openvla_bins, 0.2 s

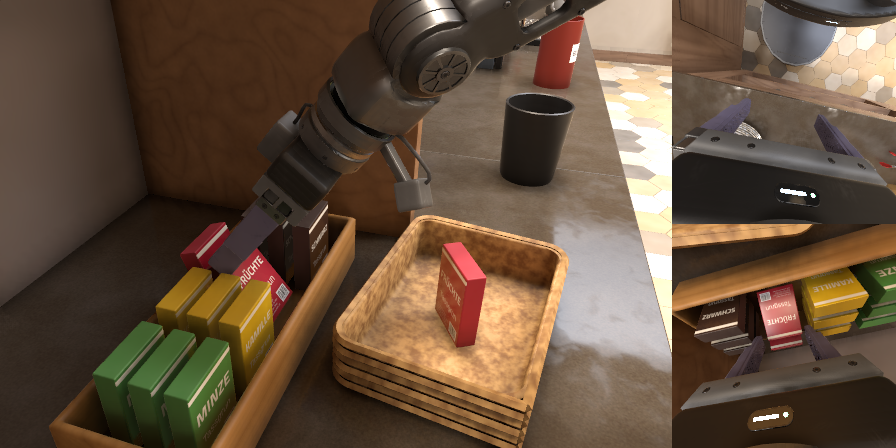R -90 15 547, -59 57 58, -32 50 -81, 69. L 624 160 69, 0 85 52, 95 16 -27, 110. Camera 398, 0 -85 -52

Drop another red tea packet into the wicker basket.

121 135 135 128 128 128 161 128 128 128 128 128 128 255
